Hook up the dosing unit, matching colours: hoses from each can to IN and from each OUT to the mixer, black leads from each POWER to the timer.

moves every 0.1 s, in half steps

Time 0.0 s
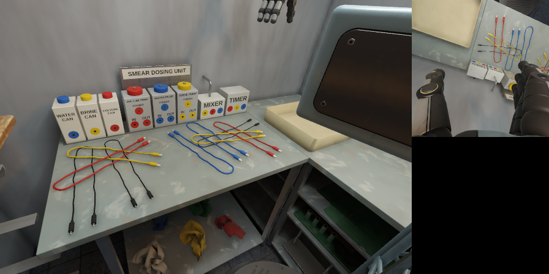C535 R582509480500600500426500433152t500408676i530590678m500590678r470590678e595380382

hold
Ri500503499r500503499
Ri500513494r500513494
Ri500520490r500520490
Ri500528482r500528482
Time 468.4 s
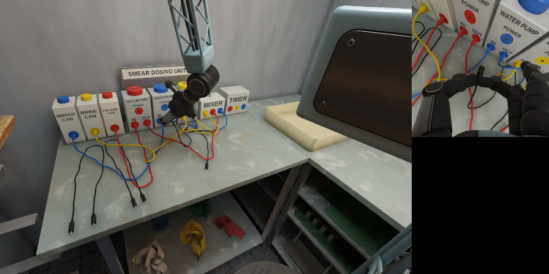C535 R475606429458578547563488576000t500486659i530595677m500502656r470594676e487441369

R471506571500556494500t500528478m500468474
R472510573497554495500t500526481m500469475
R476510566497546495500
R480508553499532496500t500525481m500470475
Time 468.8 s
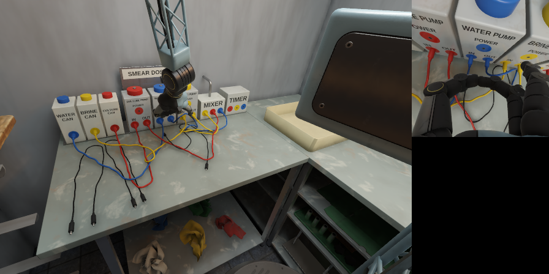C535 R471608443478580556585488551000t500486659i530595677m500503657r470594676e482444362

R482504532501518496500t500525481m500470475
Rm500471476r500501500
Rt500524481
R499500502t500521484i500495502m500475480r500493503
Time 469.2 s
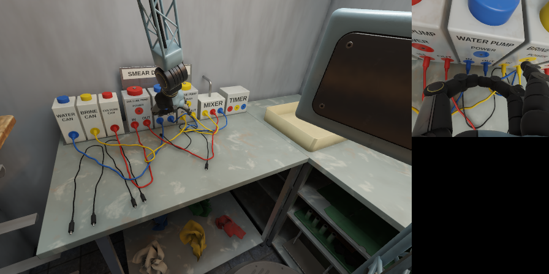C535 R469608447484580558589486544000t500486659i530595677m500503657r470595676e480447359

Rt500517486i500492503m500479484r500491504
R500500500500500500500t500514489i500491503m500484488r500491503
R501500496t500511490i500493503m500487490r500494502
R506504481500498500500t500506493i500507498m500495495r500507497
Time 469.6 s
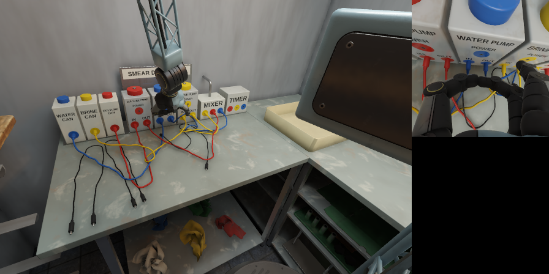C535 R469608447484580558589486544000t500486658i530586680m500503656r470585680e480447359

R507508462500496500500t500495497i500525488m500510501r500518492
R509510448498496499500t500488500i500535479m500520504r500530484
R511514443498496499500t500488501i500526483m500521506r500530482
R510516438498494499500t500492502i500518486m500513504r500522485
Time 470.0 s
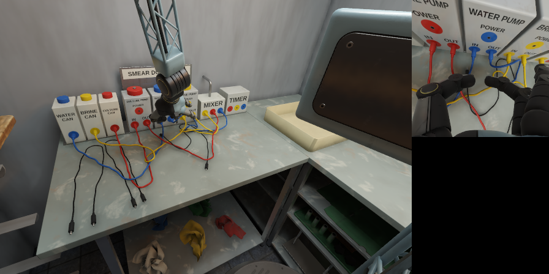C535 R471611435482581556587486547022t500476657i530618662m500521659r470617663e478447355

R510516438499494498500t500497501r500512490e484504468
R509512448499494498500t500501500m500500501e486506471
R509510457m500499500r500502498
R505506474500498500500m500498500
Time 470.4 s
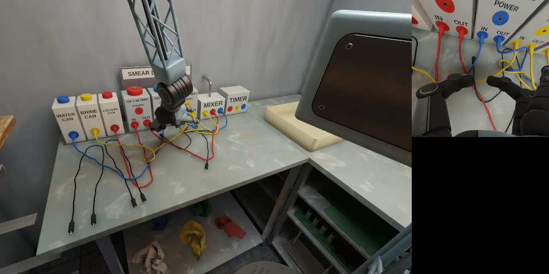C535 R472614424481581555585486550024t500476657i530624657m500523660r470625657e475448350

R504504487
Rt500501501m500498500
Rt500501500
hold
Rt500501500
Rt500502500m500499500
hold
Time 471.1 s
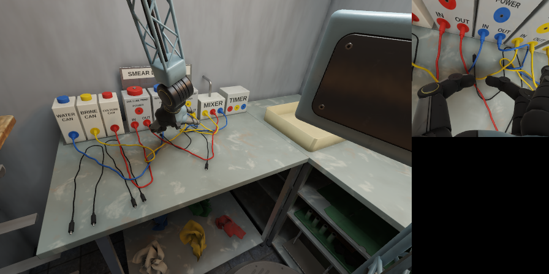C535 R473614423481581555585486551020t500477658i530625657m500520660r470625657e475448349

R499502502498500499500t500501500
R495516511491502495500
R489530522484506489500
R489540530480508484500
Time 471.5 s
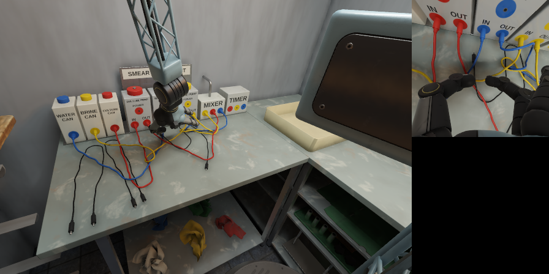C535 R471619426487586549586485549019t500478658i530625657m500520660r470625657e476449352

R488542528480508484500
R490540520485506487500
R493538510490504493500
R497534503
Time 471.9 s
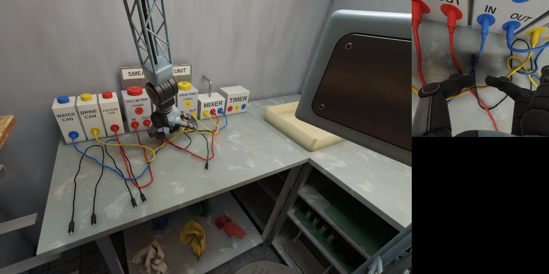C535 R469628430496591540586483547019t500478658i530625657m500520660r470625657e477456358

R498528501
R500522500
R500516500
R500510500
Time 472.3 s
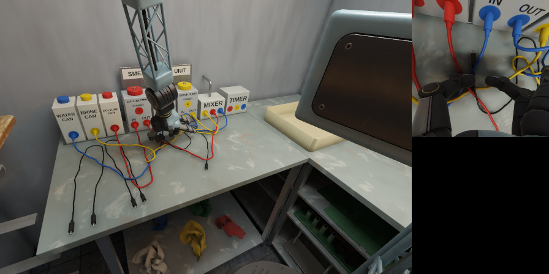C535 R469632430496591540587483547018t500478658i530625657m500520660r470625657e477461359

R502506499
hold
hold
hold
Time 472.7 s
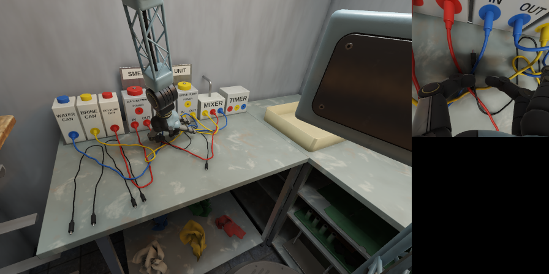C535 R469632430495591540587484547018t500478658i530625657m500520660r470625657e477461359

R501496498
R499492496
R496494493500498500500
R492498491498498501500
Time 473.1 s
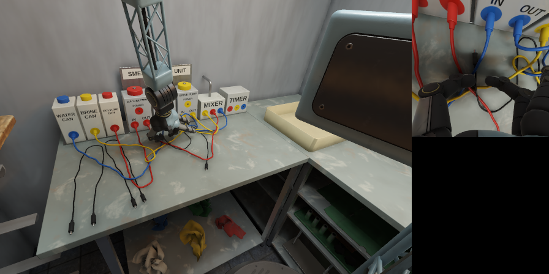C535 R468631429495591540586484548018t500478658i530625657m500520660r470625657e477460359

R495506494498500501500
R498512499
R498512499
R501508498
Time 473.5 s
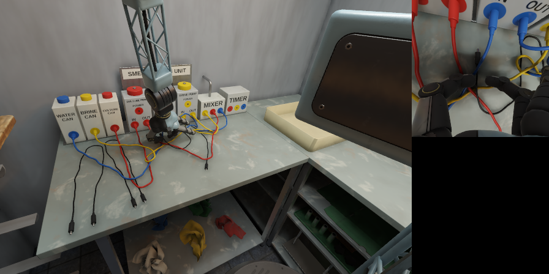C535 R468633429494592539587485548018t500478658i530625657m500520660r470625657e477461360

hold
hold
hold
Rt500503500m500496500
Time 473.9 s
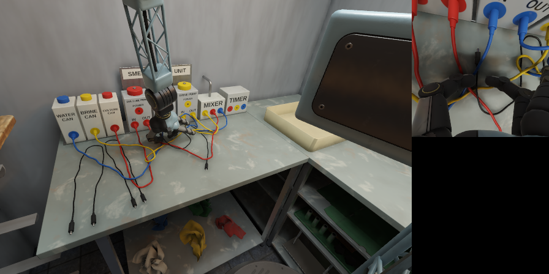C535 R468633429494592539587485547018t500479658i530625657m500520660r470625657e478461360

Rt500504500m500495500
Rm500495500
Rt500504500m500495500
Rm500495500
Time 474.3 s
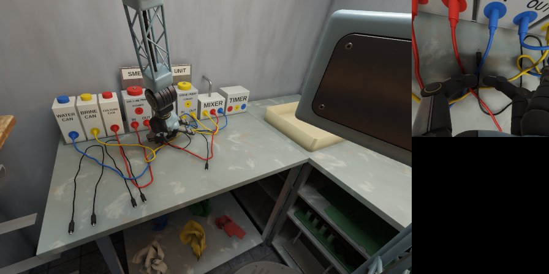C535 R467633429494592539587485548008t500482658i530625657m500514660r470625657e478461360

Rt500503500m500495500
Rt500504500m500495500
Rt500504500m500495500
Rt500504500m500495500
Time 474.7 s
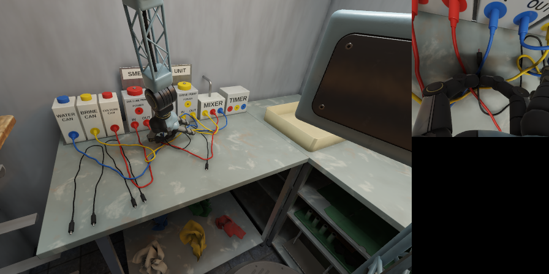C535 R467633429494592539587485548000t500485658i530625657m500508660r470625657e477461360

Rt500505500m500495500
R506500495t500505500m500495500
R510496488500498500500
R516494482t500502499m500497498
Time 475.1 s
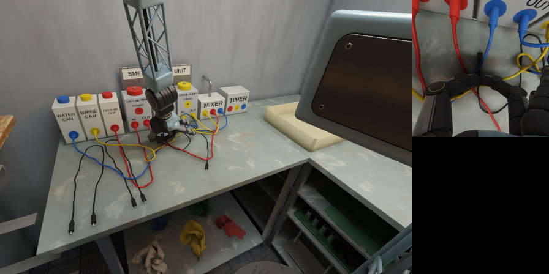C535 R469632427494592539586485548000t500488659i530625657m500506662r470625657e478460360

R522494475500498500500t500504497i500496504m500492495r500496503
R519496477t500507495i500493506m500489493r500493506
R513498483501498498500i500493506m500488492r500493506
R507498492i500492506r500492506
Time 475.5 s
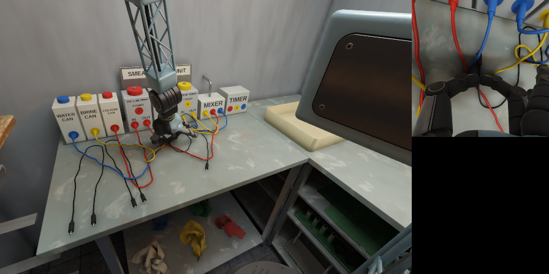C535 R472632423494592539586485549000t500488659i530618662m500506662r470618662e477458359

Ri500492506r500492506
Ri500492506r500492506
Ri500492505r500492505
Ri500492505r500492505
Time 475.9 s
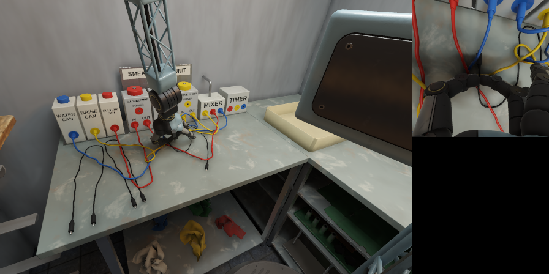C535 R472631423494592539586485549000t500488659i530610668m500506662r470610668e477458359

R507498492i500492505r500492505
R517494476500498500500i500492505r500492505e496492491
R526486462502492499500i500492504r500492504e494484484
R531476457503486497500e493474475
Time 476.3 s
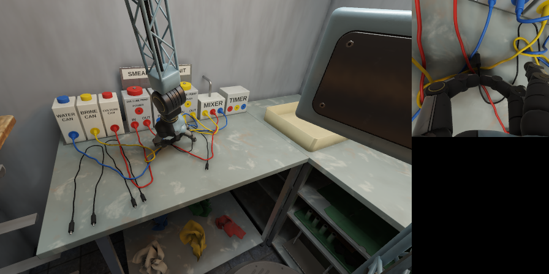C535 R476629417493591540583483552000t500488659i530599675m500506662r470599675e477456357

R532472455504478495500e492472471
R529472452506468495500i500496501r500497501e492476471
R527480452507458496500i500497501e492486477
R525494449507450498500e492502483
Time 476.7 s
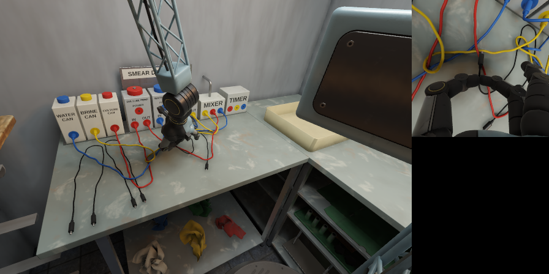C535 R482624406485590541566478572000t500488659i530595676m500506662r470595676e475451351

R526506447506444500500e493520494
R526514447505442504500e494532505
R525520449504446507500e494548507
R526530453502454509500e495560511
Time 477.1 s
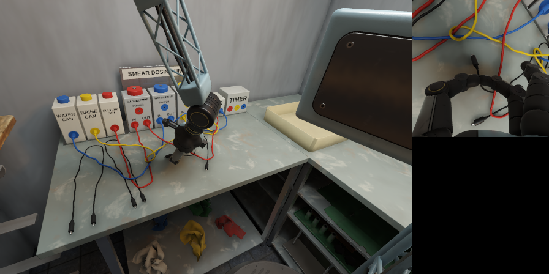C535 R487628395467588535532476592000t500488659i530595676m500506662r470595676e473457350

R521532463502464509500
R516530475500476506500
R508522486501486504500
R504512495
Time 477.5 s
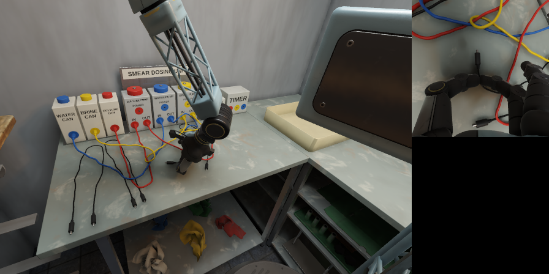C535 R490633390458586529517476595000t500488659i530595676m500506662r470595676e473468351

R501506498499498502500
hold
R502500501
hold
